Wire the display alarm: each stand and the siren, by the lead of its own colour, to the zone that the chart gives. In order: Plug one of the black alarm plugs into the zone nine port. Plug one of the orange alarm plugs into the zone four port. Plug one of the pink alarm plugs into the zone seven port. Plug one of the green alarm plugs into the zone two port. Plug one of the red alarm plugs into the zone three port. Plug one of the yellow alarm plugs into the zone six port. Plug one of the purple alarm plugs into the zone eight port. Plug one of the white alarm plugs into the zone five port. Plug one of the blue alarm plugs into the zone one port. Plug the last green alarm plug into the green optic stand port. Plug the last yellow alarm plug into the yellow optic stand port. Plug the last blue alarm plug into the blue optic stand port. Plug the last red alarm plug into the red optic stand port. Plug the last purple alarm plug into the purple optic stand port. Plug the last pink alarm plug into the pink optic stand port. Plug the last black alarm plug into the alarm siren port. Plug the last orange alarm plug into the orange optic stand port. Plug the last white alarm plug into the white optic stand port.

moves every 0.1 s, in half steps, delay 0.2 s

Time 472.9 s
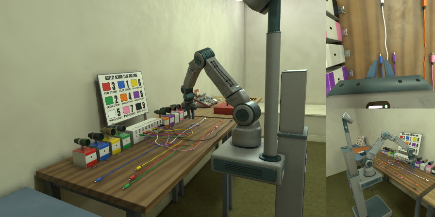C511 R548597660513597523586500449019e560491576

hold
R500522500
R500544500
R500552500
R502546501
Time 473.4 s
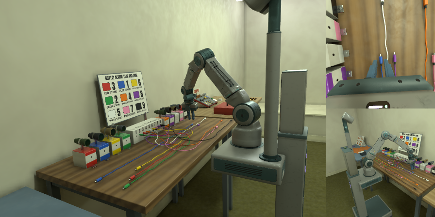C511 R549600660513597523586500449019e559492577

R502532501
R500520500
hold
R501502498
hold
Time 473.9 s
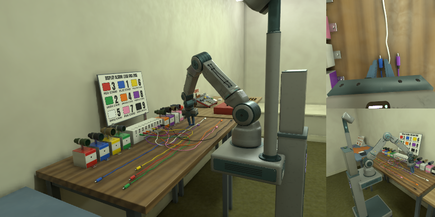C511 R549609660513597523586500449019e556496581

hold
hold
R500502500498500499481
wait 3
R501490498
R501470498
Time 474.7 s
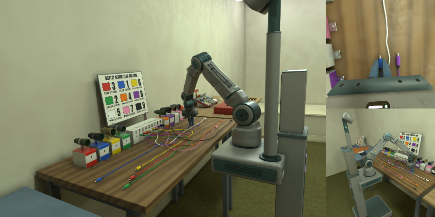C511 R549609660513597522586500449010e556496581

R500440500
R499410502
R495390496500494500500
R489382483500482500500
R473396461500474500500
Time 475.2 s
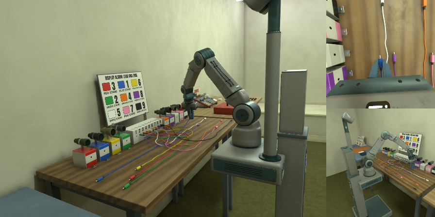C511 R548594660513597522586500449010e559491577

R452420437500468500500
R437450417500464500500
R429480404500462500500
R426500401498460499500
R424508400498456499500
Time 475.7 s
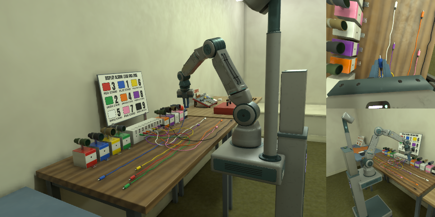C511 R537573645506596526597501475010e570479561

R424510400500454500500
R423510398500454500500
R423510398498454499500
R424508400500452500500
R425508398499454502500
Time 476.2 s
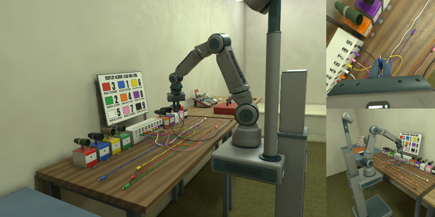C511 R518575620497596526599500512010e573475549

R423510398497454501500
R423510398498454499500
R422510400500456500500
R423510398499458502500
R422510400499460502500
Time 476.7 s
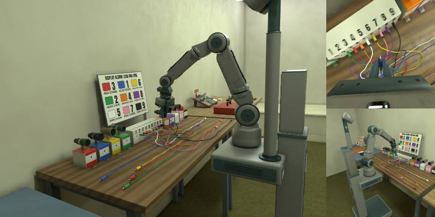C511 R495577589486597521582500557010e572475544

R420522412500462500500
R416544429500466500500
R421566460498472499500
R434576496497482501500
R452568516499490502500
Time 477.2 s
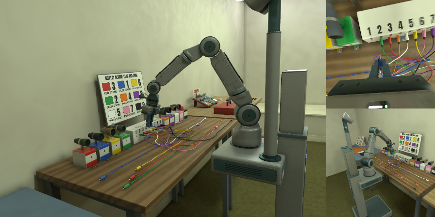C511 R473585566479597515557499582010e560479541

R469550517
R481530513
R490518509
R496510507
hold
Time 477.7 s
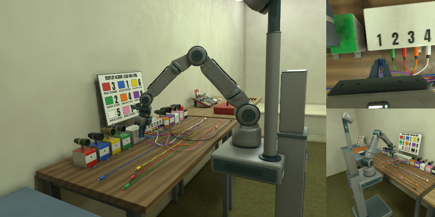C511 R463599569478597513552500586010e545489545

hold
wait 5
R496498505
R491498508
R489498509
R487498508
